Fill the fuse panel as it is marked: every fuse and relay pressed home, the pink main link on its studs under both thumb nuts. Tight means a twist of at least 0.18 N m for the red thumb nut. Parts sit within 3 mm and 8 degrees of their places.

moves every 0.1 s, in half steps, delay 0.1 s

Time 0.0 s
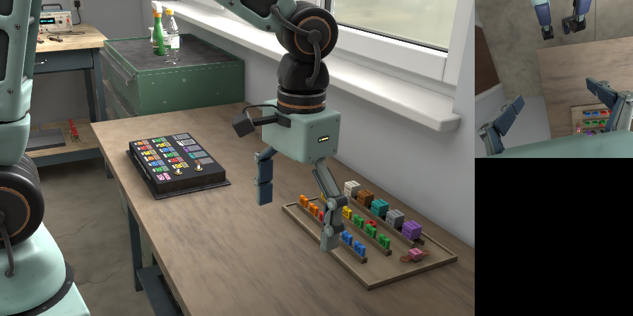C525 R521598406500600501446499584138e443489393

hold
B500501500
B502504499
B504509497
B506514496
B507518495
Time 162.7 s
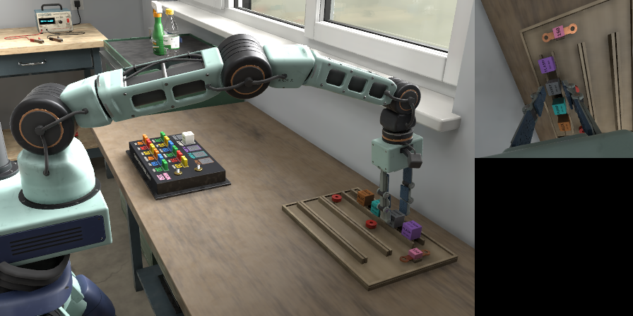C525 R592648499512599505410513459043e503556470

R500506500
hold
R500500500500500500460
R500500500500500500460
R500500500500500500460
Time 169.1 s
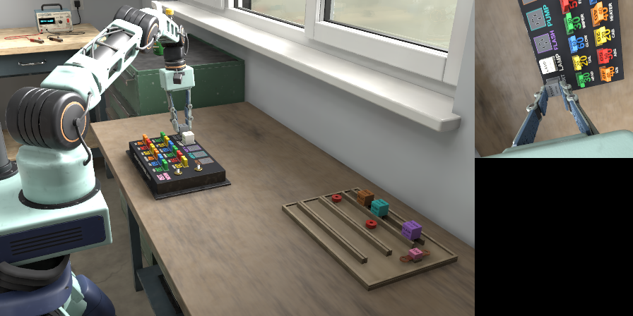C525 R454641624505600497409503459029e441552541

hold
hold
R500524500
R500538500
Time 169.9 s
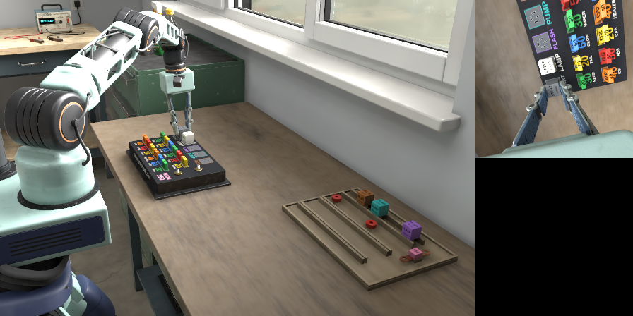C525 R454643624505600497409503459029e441553542

R502518501
R502504501
R502502501
hold
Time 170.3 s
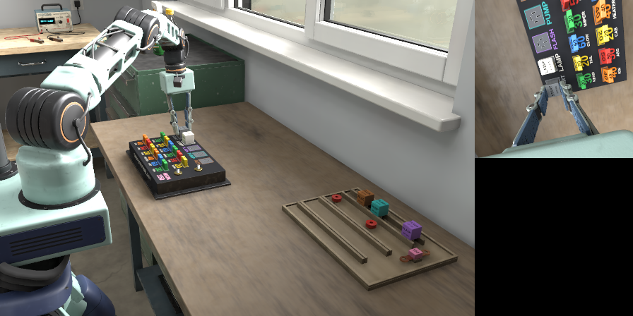C525 R454643624505600497409503459029e441552541

hold
R502500501500500500514
hold
R500496500
R498490499
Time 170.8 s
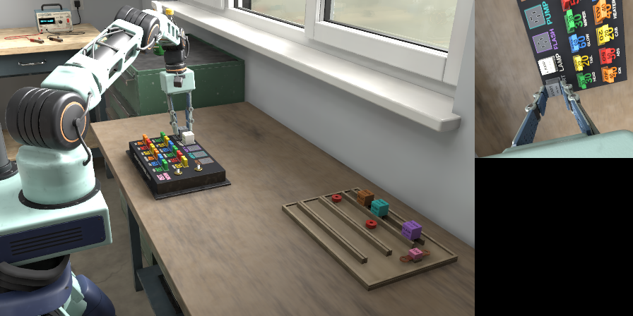C525 R455643624505600497409503459043e441552541

R499476502
R503464499
R520466483
R544476464
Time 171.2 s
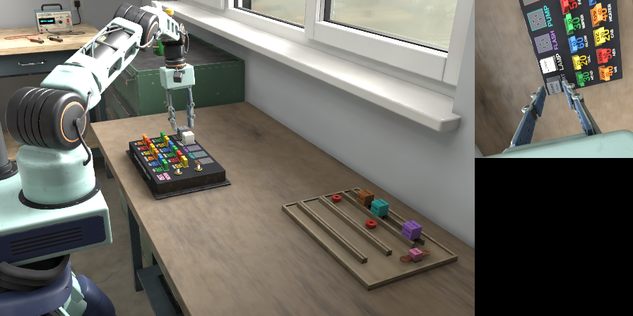C525 R455638624505600497409503459043e441550541

R568488449
R579496438
R586498432
R586498432500500500500e552460450
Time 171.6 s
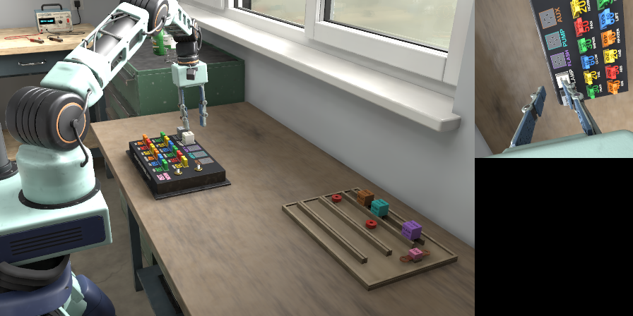C525 R468635614505600497409503459043e449539533

R586500432e552468450
R586500432501500498500
R586500432
R586500432500500500500
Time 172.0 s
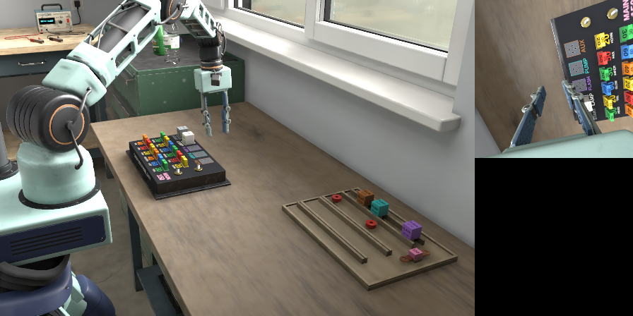C525 R486635599505600498409504459043e460531522

R585502434
R586502432500500500500
R583500433
R583498433501500498500
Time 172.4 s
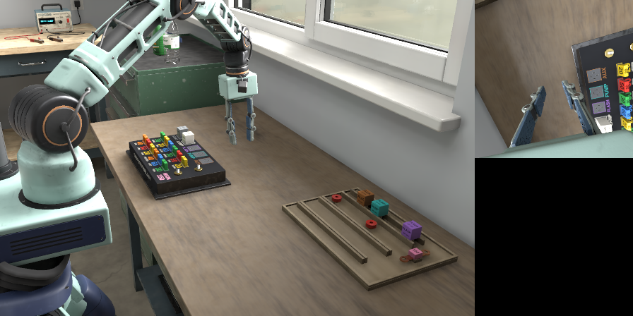C525 R507635583506600499409505458043e470527510

R585500434
R585500434
R586502432500500500500
R583500433
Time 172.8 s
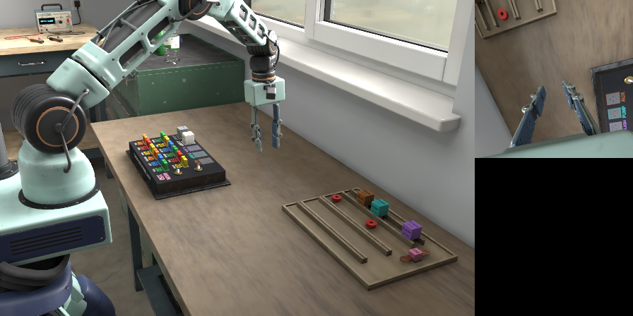C525 R525635568506600500409506458043e477527502

R583500433503500499500
R582500435
R586500432
R585500434
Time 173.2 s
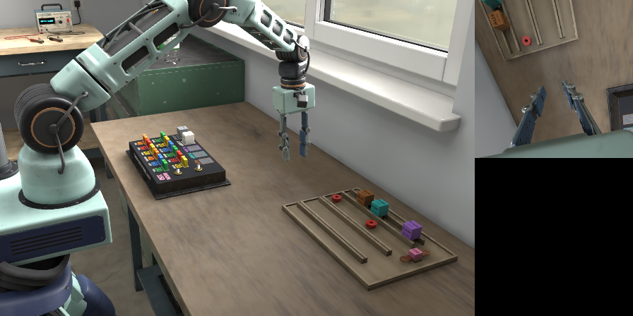C525 R544635554506600501409506458043e485530493

R584500436
R585500434501500498500
R586502432
R585502434
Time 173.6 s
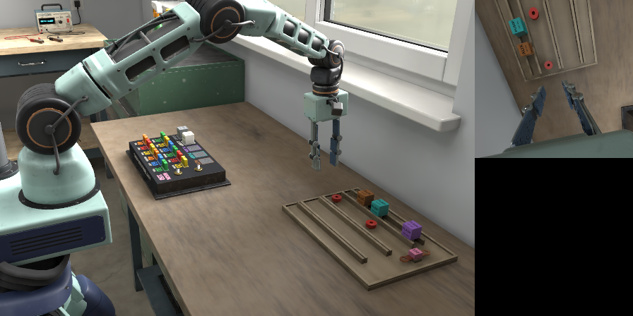C525 R562635539507600502409507458043e492538487

R578504440501500498500
R569508445
R552518459501500498500
R532526477
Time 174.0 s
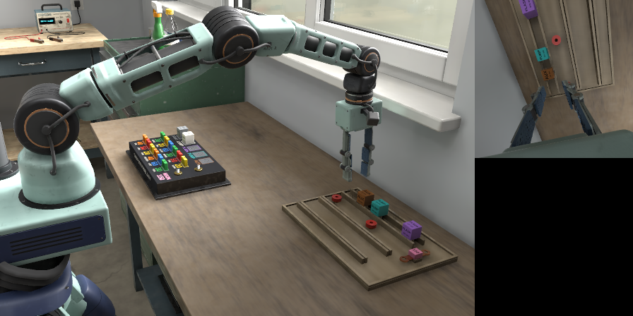C525 R578636526507600503409508458043e498550483

R515522491501500498500
R506512496
R500506500
hold
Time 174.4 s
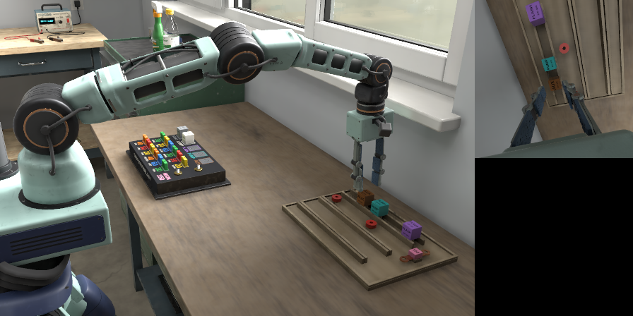C525 R581640524508600504409508458043e499553483

hold
hold
R500508500
R500516500
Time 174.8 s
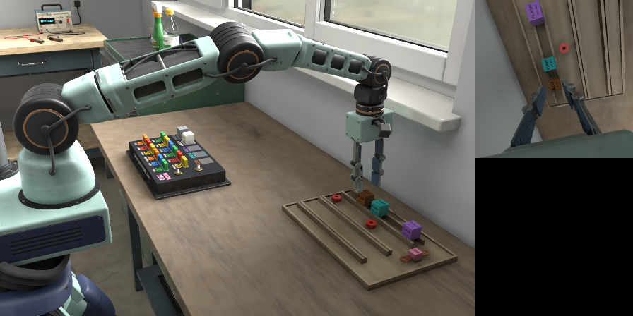C525 R581640524508600504409509459043e499552483

R498526499
R500530500
R500526500
R499520502
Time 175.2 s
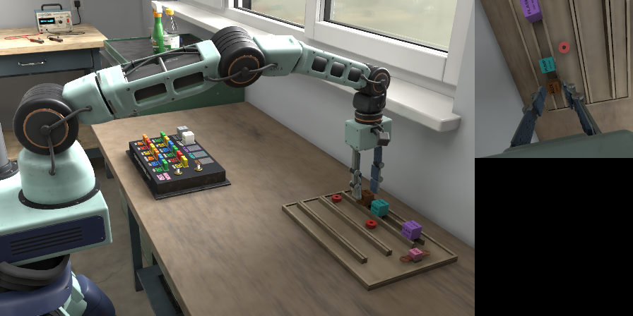C525 R581646524508600503409509459043e499555483

R500512500
R500508500
hold
hold
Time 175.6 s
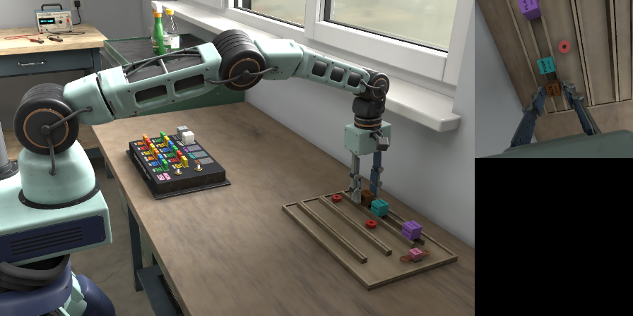C525 R581649524508600503409509459043e500556483

R500498500500500500460
R500500500500500500460
R500500500500500500460
R500500500499500502466
hold
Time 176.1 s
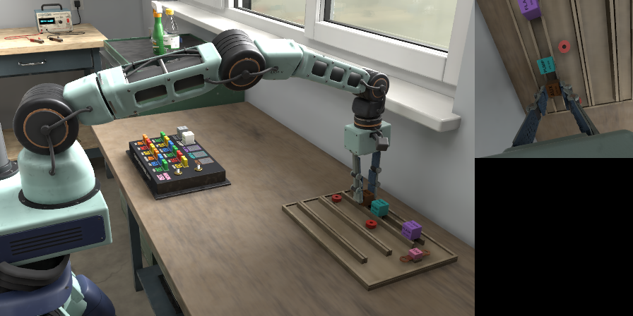C525 R581648524508600504409509459030e500556483

R502500501500500500500
R500500500
hold
hold
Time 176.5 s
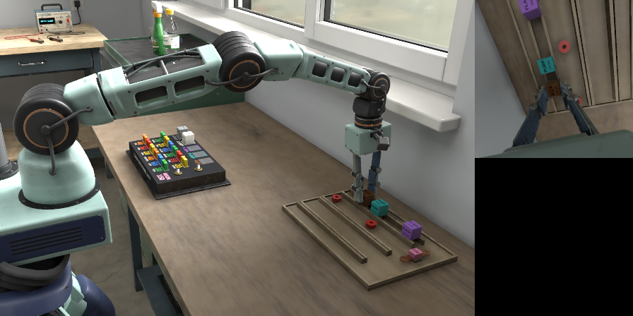C525 R581648524507600503409508459029e500557484

R500492500
R500480500
R500458500
R495442502
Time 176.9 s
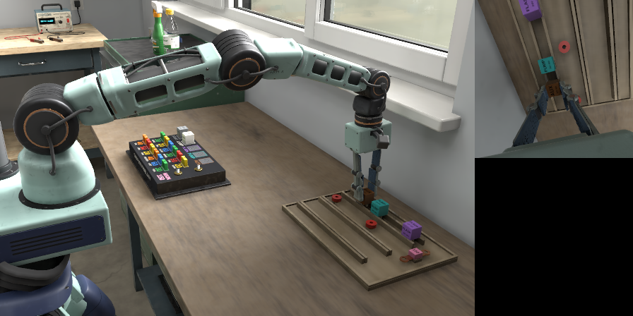C525 R581647524507600503409508459029e500556483

R473428512
R448426525
R423444539499500502500
R409472546498500504500
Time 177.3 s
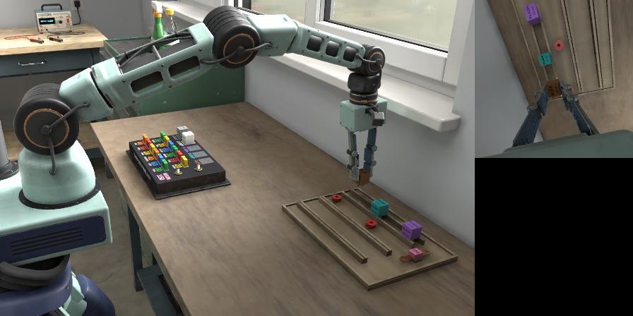C525 R573631528508600503409509459029e493538483

R401492549
R401496549e461444509
R402498547499500502500e463454510
R403500550498500504500e462460517
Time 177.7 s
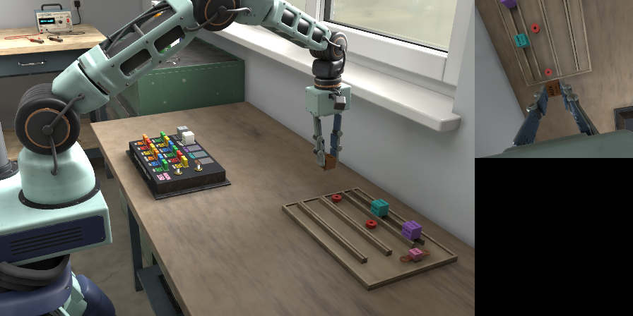C525 R552628539507600502409507459029e484524485

R400500551e462464523
R401500549e462468523
R401500549499500502500e462472523
R401500549
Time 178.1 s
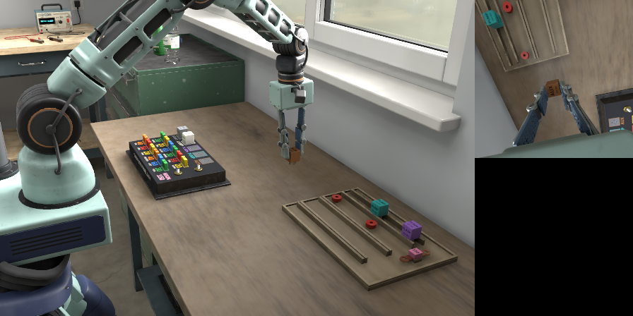C525 R530629549506600501409506459029e475517490

R403500550497500501500
R403500550
R400498551498500504500
R401500549
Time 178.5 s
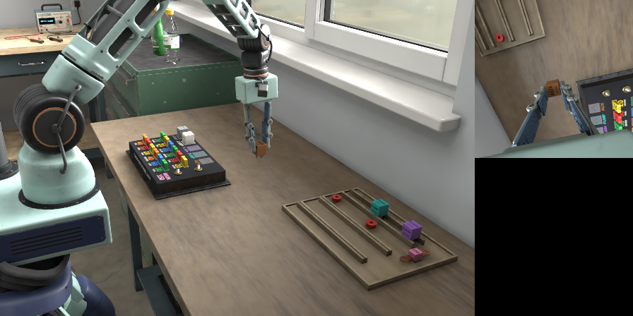C525 R509629560505600500409505458029e467513496

R403500550
R403502550499500502500
R406508547
R417520541499500502500
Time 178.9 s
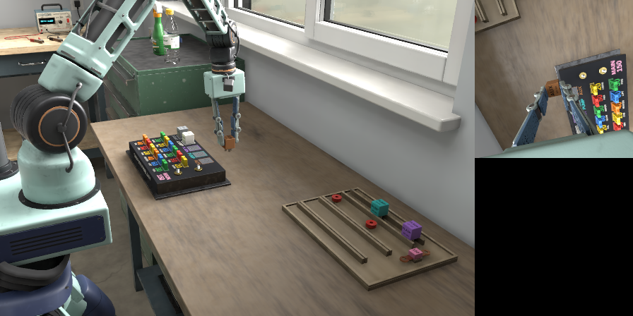C525 R487629571504600499409503459029e459511503

R442532529499500502500
R466540518499500502500
R486534507
R497526501
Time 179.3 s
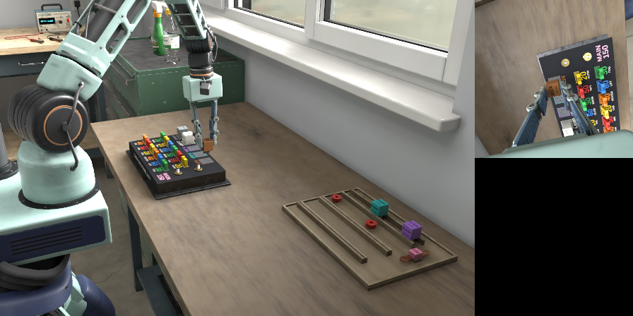C525 R476636577503600498409502459029e458515509

R501516498
hold
R500502500
hold
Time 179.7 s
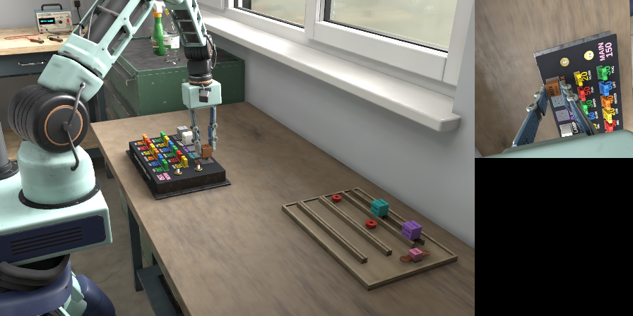C525 R476639576503600498409502459029e458516509

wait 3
R501502503
R503504503501500498500
R501504503
R500504500
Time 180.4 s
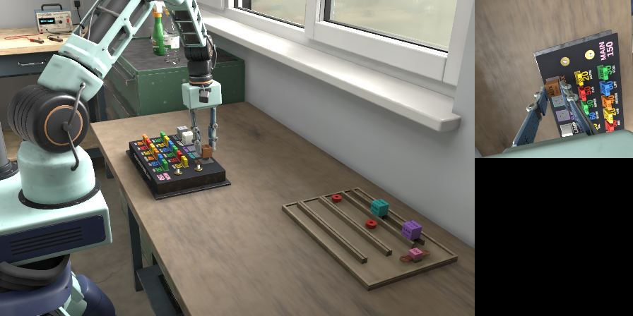C525 R476640577504600498409503459029e458516510

R500506500
R500510500
R497510501
R500510500
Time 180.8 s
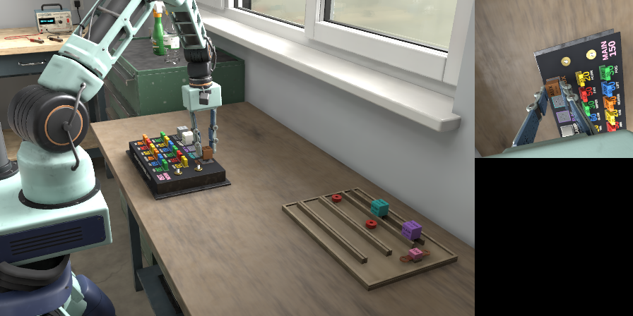C525 R476641577504600498409503459029e458517511

R500510500
hold
hold
R500524500
R500538500
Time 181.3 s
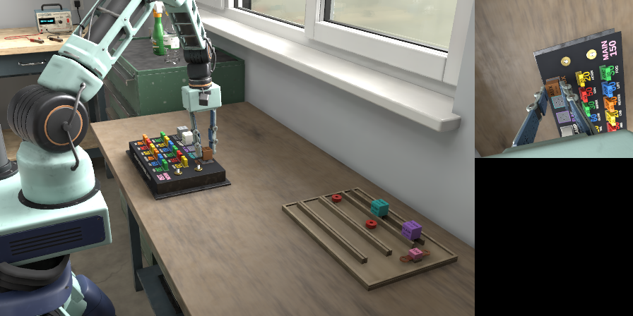C525 R476641577504600498409503459029e458517511

R500544500
R500548500
R500542500
R500530500
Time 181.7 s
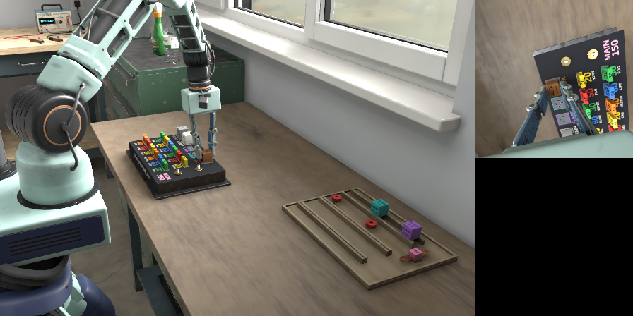C525 R476643577504600498409503459029e459518512

R502516501
R502502501
R500500500
hold
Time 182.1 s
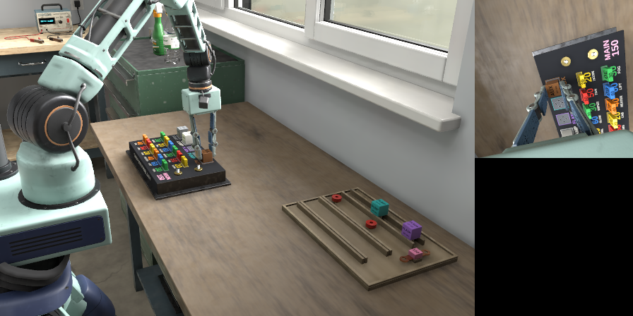C525 R476643577504600498409503459028e459518511

hold
R502500501500500500514
R502498501
hold
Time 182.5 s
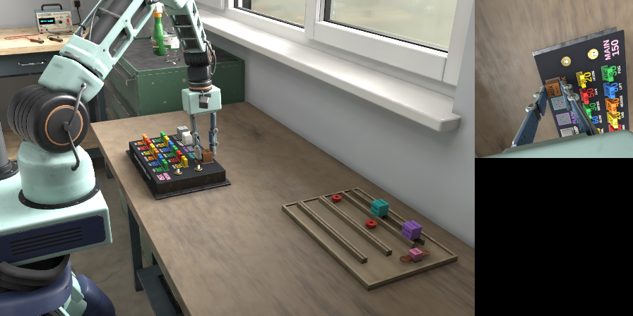C525 R476643577504600498409503459037e459518511

hold
R498498499
R498496499
R500492500
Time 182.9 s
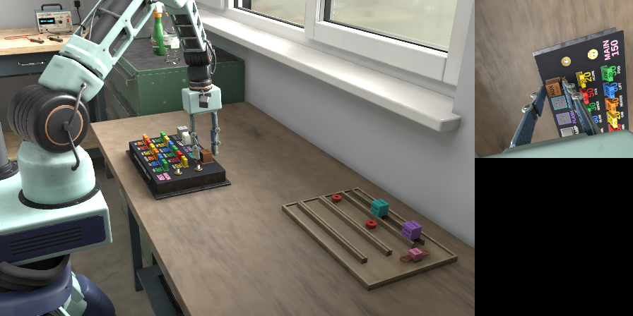C525 R476642577504600498409503459043e458517511

R500488500
R500478500
R500466500
R500464500
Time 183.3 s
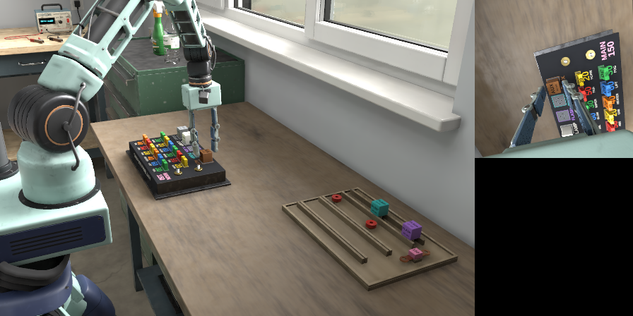C525 R476638577504600498409503459043e457515509

R500472500
R502484501
R500494500
R500500500
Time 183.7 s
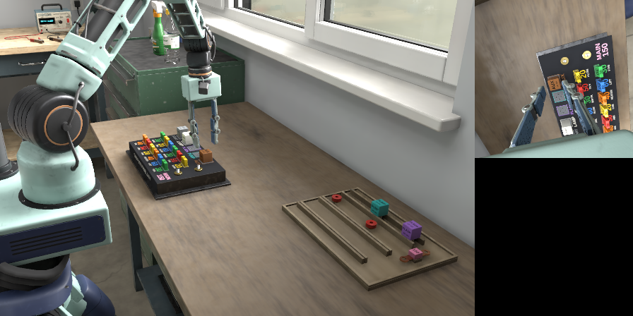C525 R476633577504600498409503459043e457513508

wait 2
B500498500
B500493500
B500485500
B500478500
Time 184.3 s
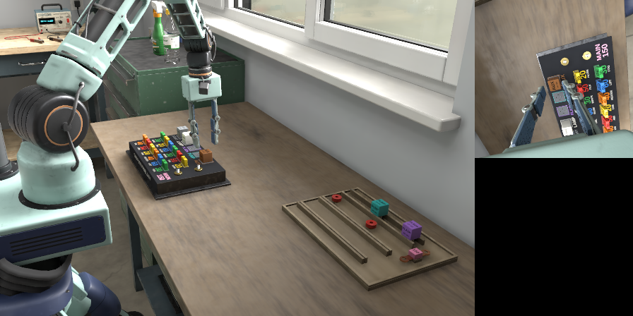C525 R477634575504600498409503459043e458514505

B500473500
B500469500
B500467500
B500468500
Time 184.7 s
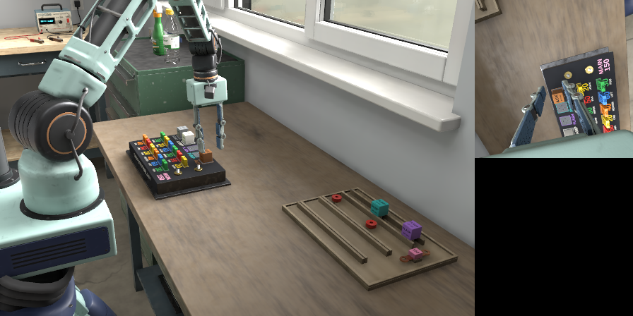C525 R481634566504600498409503459043e462514497

B500471501
B500476501
B500482500
B500489500
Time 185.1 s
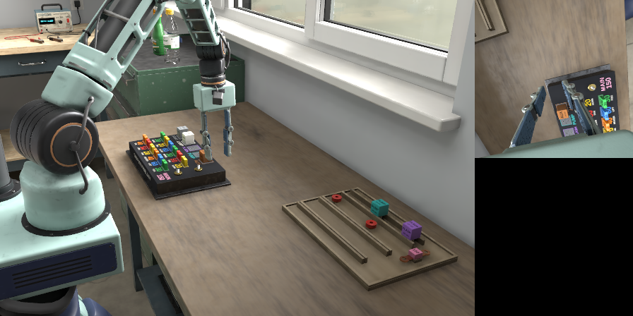C525 R487633553504600498409503458043e468513484

hold
hold
R509500495 B500500500
R521500487
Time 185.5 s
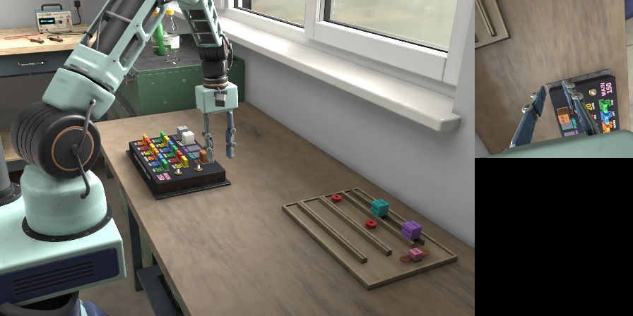C525 R488634552504600498409503458043e468513483

R539500475
R553500468
R572500459501500498500
R587500450
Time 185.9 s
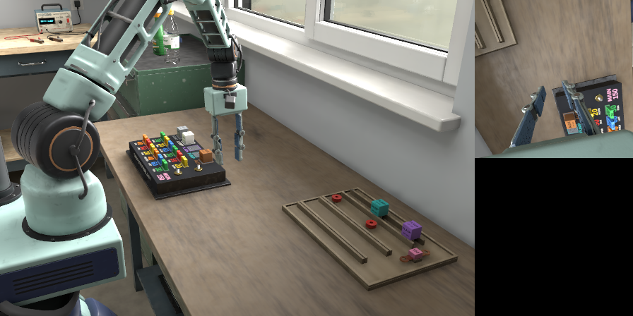C525 R497634546504600498409503458043e473513478

R593500444503500499500
R591500445
R591500445
R593500446501500498500
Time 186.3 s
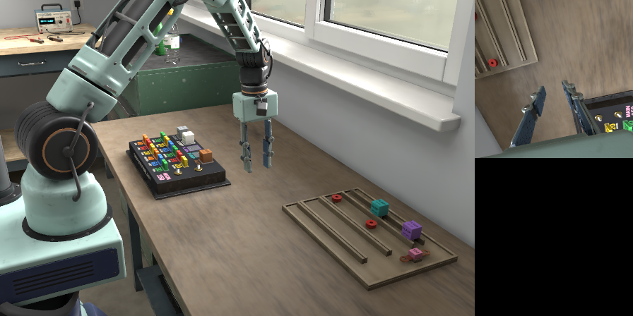C525 R515634536505600500409504458043e478513472

R593500446
R591500445
R593500446501500498500
R593500446
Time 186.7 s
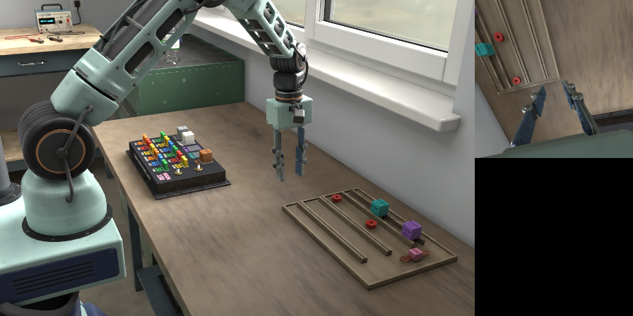C525 R537634523505600501409505458043e488517463

R593500446
R593502446502500496500
R593500446
R593498446
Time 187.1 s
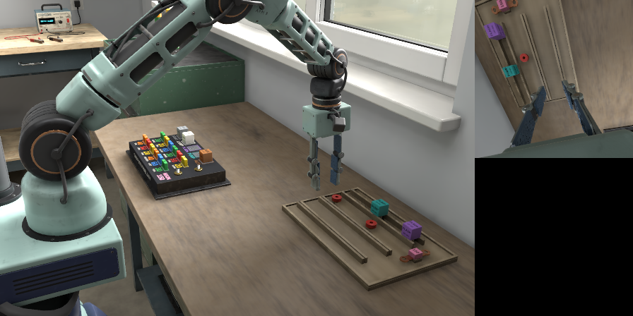C525 R558634511506600502409507458043e496524457

R591500445501500498500
R593502446
R593502446
R592502448501500498500
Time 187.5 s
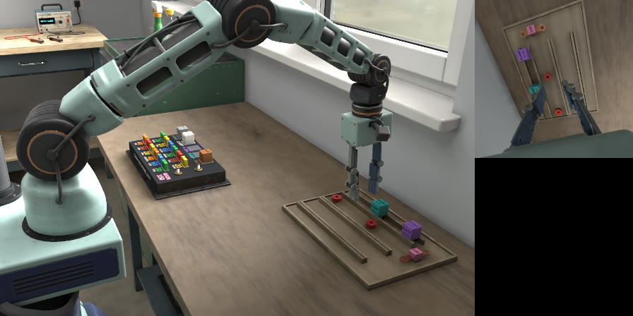C525 R575633500507600503409507458043e502531453

R587508450502500496500
R578514455
R554524471
R530530485502500496500
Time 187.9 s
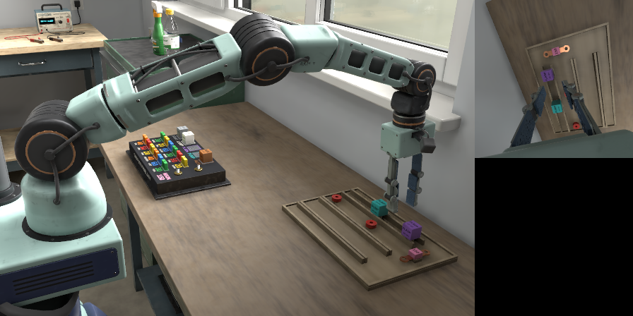C525 R594635489508600504409508459043e510546451

R515524496
R505512498
R500506500
R500502500
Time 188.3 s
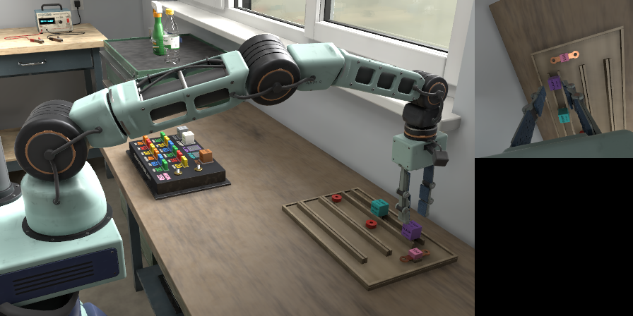C525 R598640487509600504409510459043e512552451

hold
hold
R500508500
R501516498
R501526498
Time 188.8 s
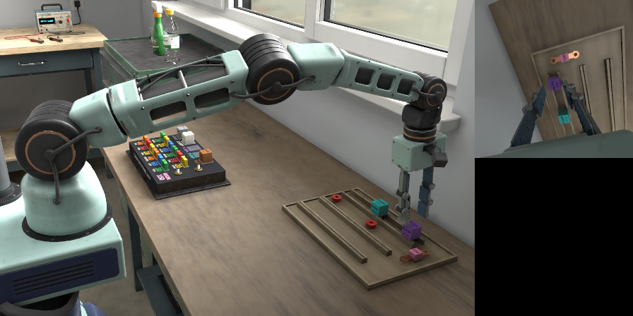C525 R598641487509599504409510459043e513553451

R501530498
R500528500
R500520500
R500514500
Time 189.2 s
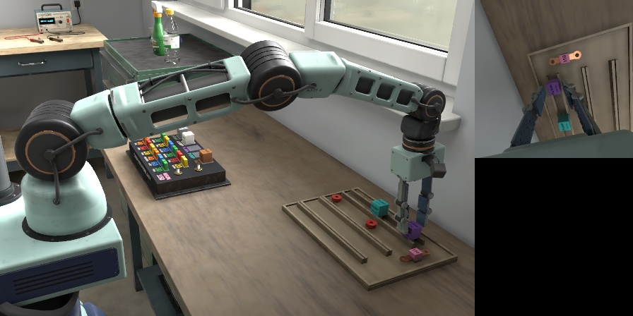C525 R598647487509599504409510459043e513556451

hold
R500502500
R500500500500500500460
R500500500500500500460
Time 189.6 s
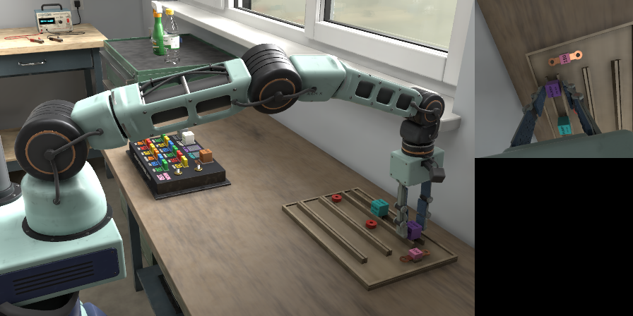C525 R598649487509599504409510459043e513556451

R500500500500500500460
R500498500500500500464
R500500500
hold
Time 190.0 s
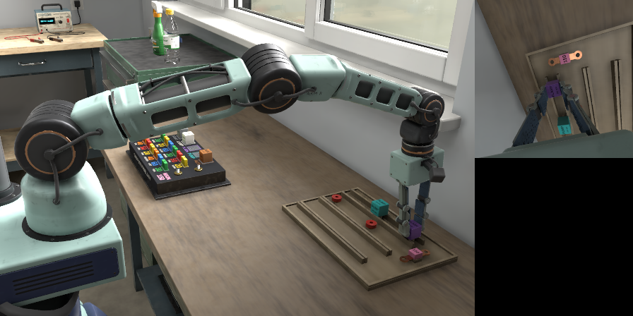C525 R598649487509599504409510459029e513556451

hold
hold
R500490500
R500478500
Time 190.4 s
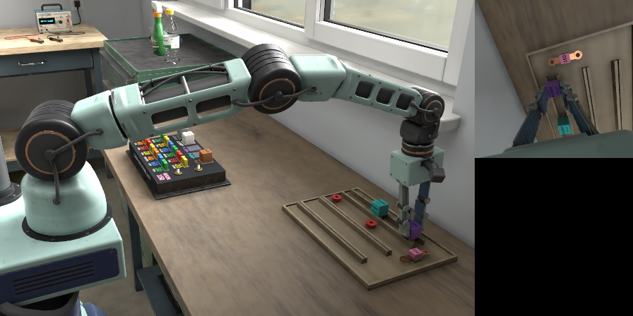C525 R598649487509600504409510459028e513556451

R500460500
R496444505
R479428519
R456426536499500502500
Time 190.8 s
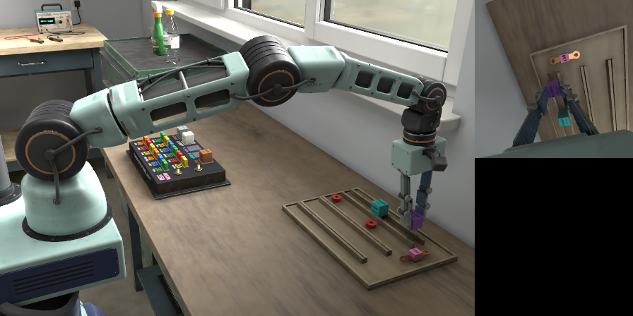C525 R598641487509599504409510459028e512552451

R439444552
R425470564
R418490569498500504500
R415496572
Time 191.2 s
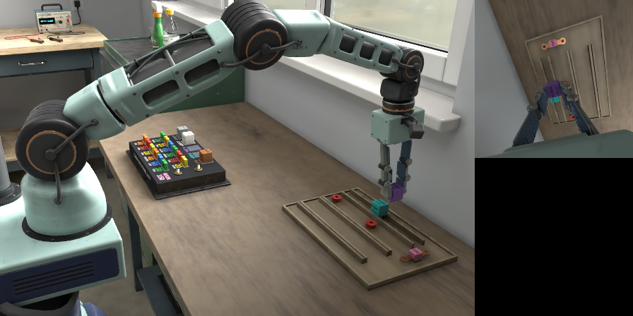C525 R586629497509600504410510459028e505536453

R417500571
R418500569
R418500569e474474526
R417500571500500504500
